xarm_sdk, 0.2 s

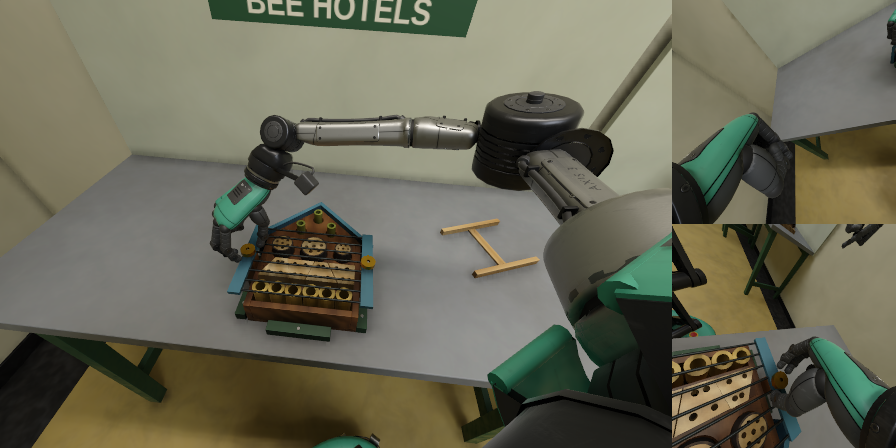R 486 -67 112, 0 0 -100, -14 99 0, 34, tips 15 23 124, 24 71 126, 6 71 125, -10 41 66, -21 39 60. L 409 336 273, 0 1 -100, -99 16 0, 0, tips 22 -44 80, 17 -48 125, 6 -43 74, -10 -41 66, -22 -39 60. Base. Head -28 39. Camera 117 -41 509, 62 -37 -69, -47 -88 5
right.set_servo_cartesian([485.7, -67.5, 112.0, -180.0, 0.1, -172.2])
right.set_gripper_position(299)
right.move_thumb(14.7, 22.6, 124.0)
right.move_index(24.0, 71.3, 125.8)
right.move_middle(6.0, 71.3, 125.3)
right.move_ring(-9.6, 40.6, 66.0)
right.move_little(-21.4, 39.0, 59.7)
left.set_servo_cartesian([409.0, 336.5, 272.5, 179.9, 0.3, -99.5])
left.set_gripper_position(0)
left.move_thumb(21.5, -44.3, 80.1)
left.move_index(17.3, -48.1, 124.6)
left.move_middle(6.3, -43.4, 74.5)
left.move_ring(-10.1, -40.5, 66.4)
left.move_little(-22.3, -39.0, 59.9)
base.move(0.0, 0.0, 0.0)
head.move(-28.3, 39.2)

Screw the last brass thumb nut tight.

right.set_servo_cartesian([484.9, -66.2, 111.2, -180.1, 0.3, -143.0])
right.set_gripper_position(303)
right.move_thumb(14.3, 22.7, 124.0)
right.move_middle(6.0, 71.6, 125.3)
right.move_ring(-9.6, 40.6, 65.8)
right.move_little(-21.3, 39.0, 59.8)
left.set_servo_cartesian([409.2, 336.7, 272.3, 179.9, 0.3, -99.5])
left.move_thumb(21.8, -44.6, 80.4)
left.move_index(17.2, -47.8, 124.9)
left.move_middle(5.9, -43.5, 75.2)
left.move_ring(-10.0, -40.5, 66.7)
left.move_little(-22.1, -38.6, 60.4)
head.move(-28.2, 39.1)
